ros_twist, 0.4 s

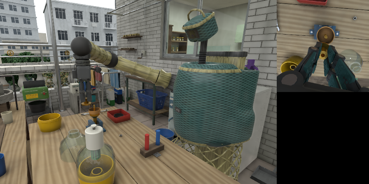R 735 1 178, 0 1 -100, 0 100 1, 17. Camera 776 768 390, -36 -90 -25, -93 37 0

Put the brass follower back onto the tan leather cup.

twist: {linear: {x: -0.074, y: -0.003, z: -0.010}, angular: {x: 0.00, y: 0.00, z: 0.00}}
gripper: {position: 0.000}
